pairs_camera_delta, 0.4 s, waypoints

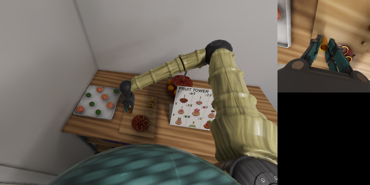R -69 120 865, 1 65 76, 99 12 -11, 22. Base. Head -13 50. Camera 818, 0 -65 -76

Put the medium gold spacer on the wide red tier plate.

position x=+120 y=-101 z=-28 rotation rx=-0.1 ry=+0.0 rz=+0.0 grip=-22 | base forward=+0 left=+0 turn_left=+0.0
